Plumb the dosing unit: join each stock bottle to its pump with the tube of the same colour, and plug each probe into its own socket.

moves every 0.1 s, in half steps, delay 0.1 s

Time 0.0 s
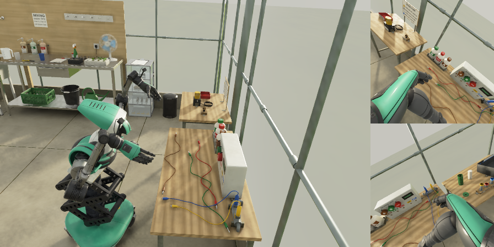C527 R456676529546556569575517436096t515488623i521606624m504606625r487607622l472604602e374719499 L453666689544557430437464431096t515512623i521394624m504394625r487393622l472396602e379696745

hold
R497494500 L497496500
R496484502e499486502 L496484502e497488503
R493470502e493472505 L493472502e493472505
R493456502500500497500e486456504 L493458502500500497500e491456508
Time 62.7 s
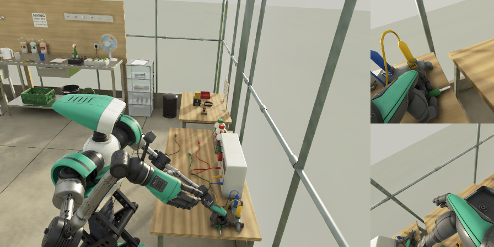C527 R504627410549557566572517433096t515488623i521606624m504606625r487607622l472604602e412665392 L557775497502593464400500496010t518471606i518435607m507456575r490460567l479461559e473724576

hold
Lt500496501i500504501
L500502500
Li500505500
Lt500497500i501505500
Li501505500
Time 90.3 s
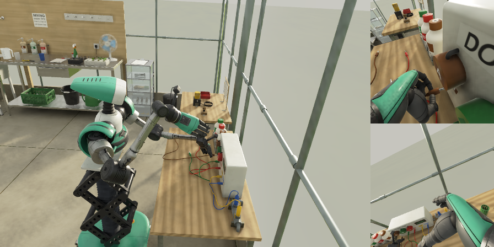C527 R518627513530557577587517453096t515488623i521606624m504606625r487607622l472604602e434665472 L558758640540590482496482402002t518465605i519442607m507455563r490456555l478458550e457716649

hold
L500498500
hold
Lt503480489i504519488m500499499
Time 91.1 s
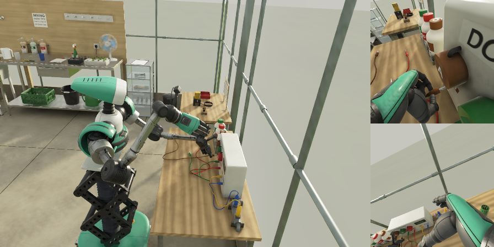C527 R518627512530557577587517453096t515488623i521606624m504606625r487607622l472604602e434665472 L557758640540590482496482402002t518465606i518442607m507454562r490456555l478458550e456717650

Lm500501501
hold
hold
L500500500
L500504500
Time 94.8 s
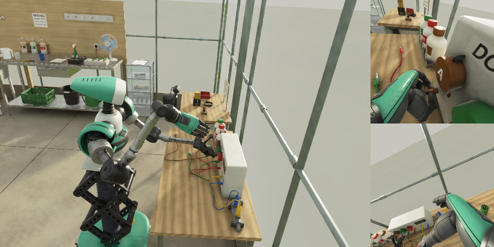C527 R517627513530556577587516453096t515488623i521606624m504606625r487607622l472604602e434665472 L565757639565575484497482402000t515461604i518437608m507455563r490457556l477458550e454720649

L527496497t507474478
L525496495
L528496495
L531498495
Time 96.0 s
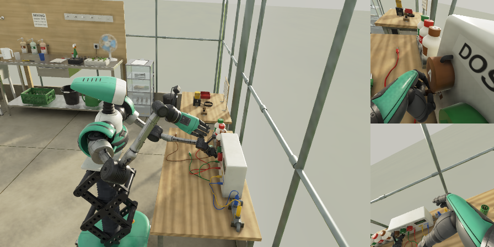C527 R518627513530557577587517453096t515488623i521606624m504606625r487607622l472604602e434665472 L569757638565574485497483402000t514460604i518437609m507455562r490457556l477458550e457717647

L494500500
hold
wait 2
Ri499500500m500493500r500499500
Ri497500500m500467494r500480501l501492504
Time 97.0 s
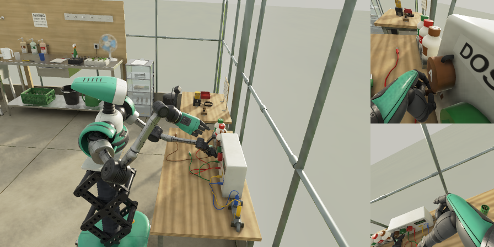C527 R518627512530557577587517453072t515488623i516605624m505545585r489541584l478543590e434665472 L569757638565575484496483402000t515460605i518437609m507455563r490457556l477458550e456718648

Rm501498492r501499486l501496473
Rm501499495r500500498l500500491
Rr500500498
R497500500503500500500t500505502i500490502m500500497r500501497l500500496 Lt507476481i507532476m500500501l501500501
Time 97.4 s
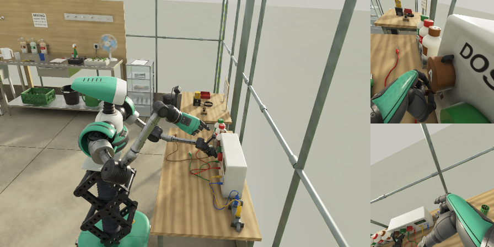C527 R518627512530557577587517453072t515488623i515605624m506544576r490540569l479539563e434665472 L569757638565575484496483402000t515460605i518437609m507455563r490457556l477458550e456718648

R497504497507500501500t500510501i500484500 L494498500t505487491i504522487m500502503r500500503
R497514495517498504500t500511501i500484497 Lt503504500i501504497m500500506r501503505l502503505
R497526492533496507500t500511500i500488491 L494496500t502512503i499496499m500501510r500502509l501502505
R495540488551496512500t500510495i501489483 L490490499t502513503i499494498m500500510r500502508
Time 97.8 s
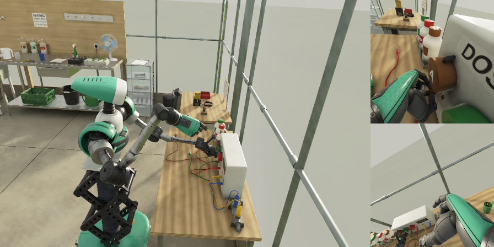C527 R518629512529551581587522456053t515498624i515588623m506544574r490541566l479539560e433667471 L568757639565575484496483402001t516463605i519438608m507456567r490459559l479460553e456718648

R494556482568494516500t500512489i501489487 L479480503501502498500t501511503i499494499r500500507l500500503
R494564482579492518500t500512483i501490492 L464468511506508500500t500504500i499497500r500500505
R493566483582492521500t500510486i500497498 L447458518510520501500t500500499i500500501r500500502l500500502e458532561
R492562488581494522500t501511492i501496499 L434452525514530502500m500500499r500500499l500500502e448532582
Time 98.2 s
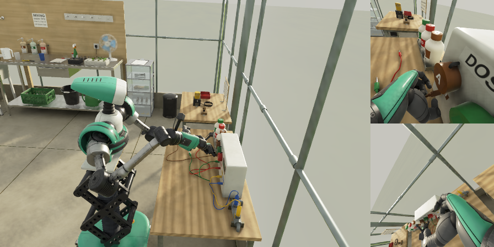C527 R517639510522511597584548476030t516514611i516574608m506544574r490541566l479539560e422676466 L563752640564575484493485401016t518475608i517432607m507457575r490460568l479461557e452721651

R489560491576494526500t500505500i501494498m500500499r500500499 L423450528519542503500t500499499i500501500
R491560492573494529500t500502499i500498500m499500500e438502489 L417448532523552504500
R492558493573494531500t501502499i500499500m500500501e450508494 L412446532529560504500
R494558495575494533500t501503499m500500501e466538502 L407446534531566503500
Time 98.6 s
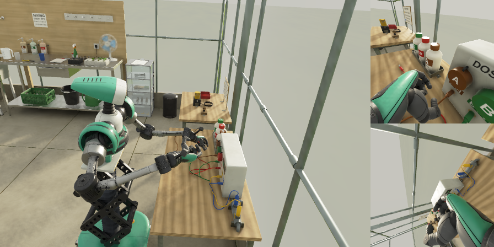C527 R515649508521459589572568514022t516521607i517571607m506544574r490541566l479539559e405679462 L546741646555580475459499409014t518474606i517433608m507457574r490460566l478461559e437726675

R491562495575494536500r500500501e474574512 L402446534533570505500
R488560495578492538500t501511497i502488496m500500498r500500499l500500499e473586519 L399442537534572506500
R487560497578492541500t500501500i500500501m500500499r500500501l501500500 L399444534534572506500
R487556497578492541500 L404446531532568506500
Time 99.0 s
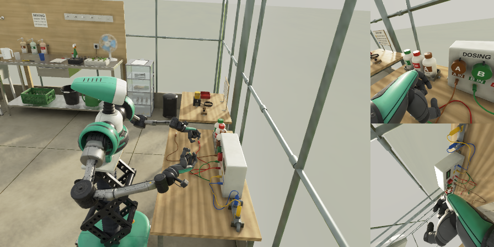C527 R514659506532429563555568548012t517527605i518565605m506544574r490540565l479539559e401690464 L528732652541587471426513434014t518474606i517433608m507457574r490460566l478461559e424719694

R487554497577492543500i499506502m500500501r500500501l500500501 L418454524526558504500
R486552498577492543500 L437464517520546504500e443374569
R487550500576490544500 L460476510513532503500e465404541
R489548498576492544500 L478486504509518502500e480444520
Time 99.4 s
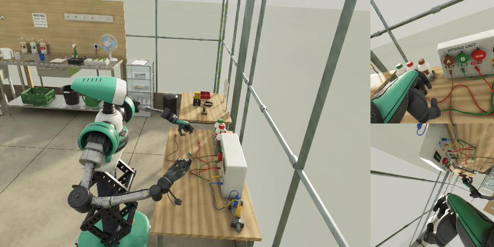C527 R512670504556419519531542585018t517524607i517570608m506543574r490540566l478539560e392707471 L512723657528592474407519470014t518474606i517433608m507457574r490460566l478461559e408691715

R489546498576492544500 L490494502e491478508
R489544498576494544500
R489542498576494544500 L500500503499502502500
R490540496576494544500
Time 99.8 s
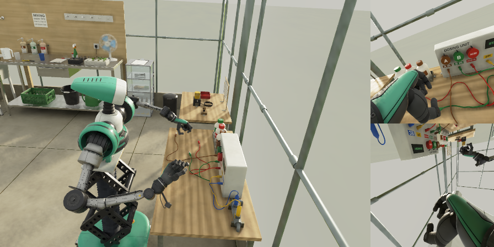C527 R511679502576437487521506598018t517524607i517570608m506543574r490540566l478539560e385713476 L510723657526593474406519473014t518474606i517433608m507457574r490460566l478461559e407688716

R488538495576494544500 L500500500500500500500
R490538494576496544500
R491538492576498544500
R492538491576500544500
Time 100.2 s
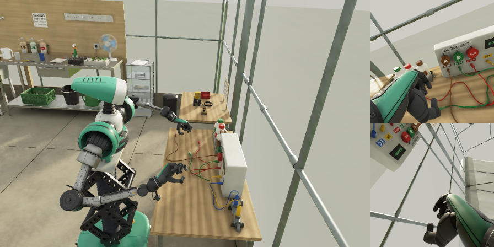C527 R509690500592482465525457587018t517524607i517570608m506543574r490540566l478539560e376720484 L510723657526593474405519474014t518474606i517433608m507457574r490460566l478461559e407688716

R492538491577502545500
R494538489577504545500
R495538488574506546500e515558571
R496538486573508547500e534560574
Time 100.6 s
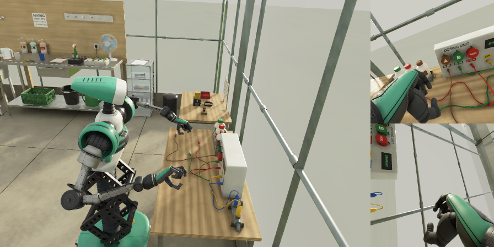C527 R508698498590525465542432560018t517524607i517570608m506543574r490540566l478539560e374725492 L510723657526593474405519474014t518474606i517433608m507457574r490460566l478461559e407688716

R498540487573512547500e551554570
R499542486572516549500e562542554
R499544483570518550500e572530539
R500544482568522553500e579518518
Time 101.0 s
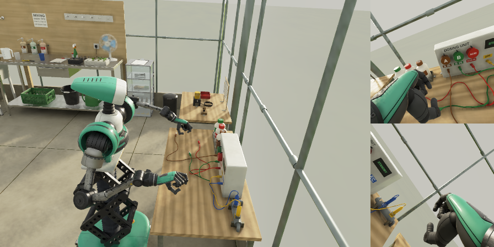C527 R507708496572566481569430519018t517524607i517570608m506543574r490540566l478539560e383736505 L510723657526593474405519474014t518474606i517433608m507457574r490460566l478461559e407688716

R500546482565524553500
R499546483562524554500
R497540485555522547500
R499532486545518539500
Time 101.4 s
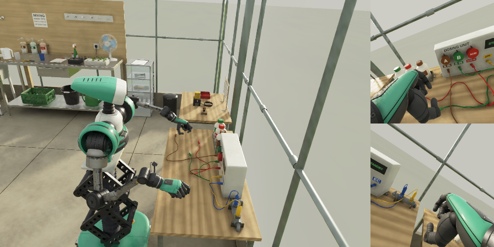C527 R505719493540591511590464477018t517524607i517570608m506543574r490540566l478539560e401738506 L511723657526593474405519474014t518474606i517433608m507457574r490460566l478461559e407688716

R499524492532512527500
R500514494518508516500
R500506497508504507500
hold
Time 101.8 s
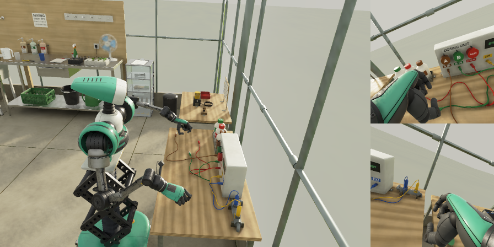C527 R505722492528593523592480466018t517524607i517570608m506543574r490540566l478539560e406736505 L511723657526593474405519474014t518474606i517433608m507457574r490460566l478461559e407688716

hold
hold
B501504501
B503511504
B505521507
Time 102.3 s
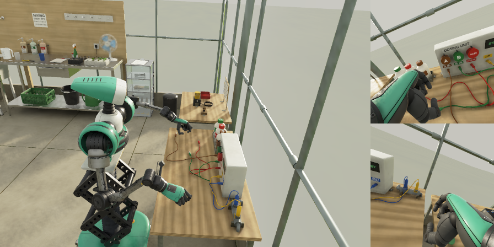C527 R505723493528593524592480467018t517524607i517570608m506543574r490540566l478539560e407736507 L510722658526593475406520473014t518474606i517433608m507457574r490460566l478461559e407688717

B507531511
B508540514
B510548517
B512556519
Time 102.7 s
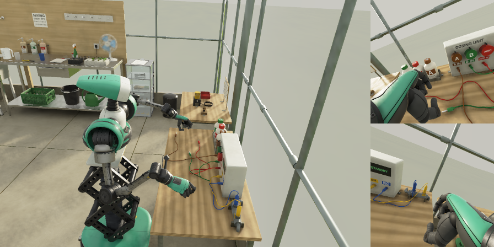C527 R513722513527593524593480470018t517524607i517570608m506543574r490540566l478539560e413736522 L512723678527593475407519470014t518474606i517433608m507457574r490460566l478461559e406688732

B514562522
B514567524
R500498506 B515570525
B515572525
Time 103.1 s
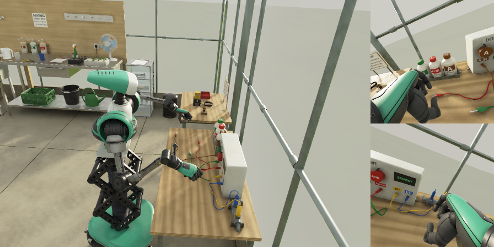C527 R524723547526593526595480476018t517524607i517570608m506543574r490540566l478539560e424736550 L512723712529593477409519464014t518474606i517433608m507457574r490460566l478461559e403688759

B515573525
B515573525
B515571525
B514567524
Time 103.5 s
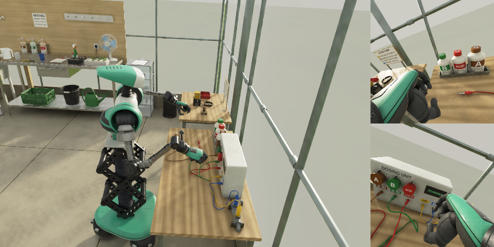C527 R533722585524593528597480483018t517524607i517570608m506543574r490540566l478539560e433736581 L510723749530593479411519458014t518474606i517433608m507457574r490460566l478461559e398688788

B513562522
R498500496502500501500 B512556519
B511549517
B509541514
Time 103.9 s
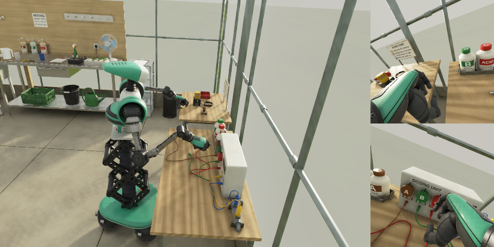C527 R538722613522593529597481488018t517524607i517570608m506543574r490540566l478539560e438736601 L507723776531593480414519453014t518474606i517433608m507457574r490460566l478461559e393688807

B507532512
B505522508
B503512505
hold
